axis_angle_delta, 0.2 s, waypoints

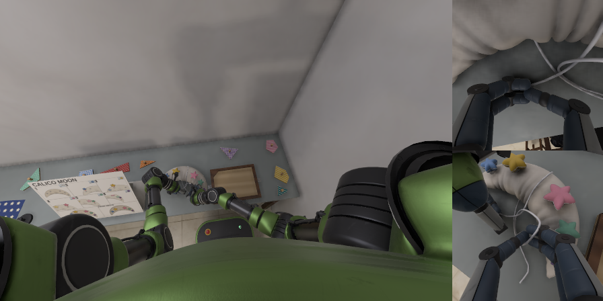R 361 150 48, 56 36 -75, 54 -84 0, 0, tips 0 -6 144, 12 6 146, -12 6 146. L 377 250 -2, 0 0 -100, -40 -92 0, 0, tips 0 4 125, 12 -5 128, -12 -2 127. Base. Head -8 62. Camera 96 -8 992, 46 -7 -88, -14 -99 0

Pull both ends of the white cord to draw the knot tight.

right position: 0.0 0.0 0.0; thumb: 0.0 0.0 0.0; index: 0.0 0.0 0.0; middle: 0.0 0.0 0.0
left position: -0.2 0.6 1.4; rotation: -0.01 0.02 1.00 2.8; thumb: 0.0 -1.1 -0.8; index: 0.0 1.1 -0.6; middle: 0.0 1.0 -0.5
base: 0.0 0.0 0.0
